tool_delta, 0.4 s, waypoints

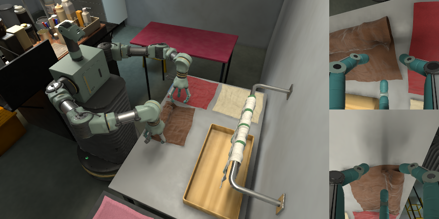R -76 904 656, 5 99 15, -62 -9 78, 65, tips 0 -41 147, 35 20 147, -35 21 146. L 48 905 930, -11 97 -21, 4 22 98, 66, tips 0 41 147, 35 -21 147, -35 -21 147. Base. Camera 1769, -3 73 68, 100 4 0

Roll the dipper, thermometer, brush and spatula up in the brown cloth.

R500500498503501504505t500498500i502501500m498501500 L500499498497498499505t500502500i502499500m498499500 B500500500
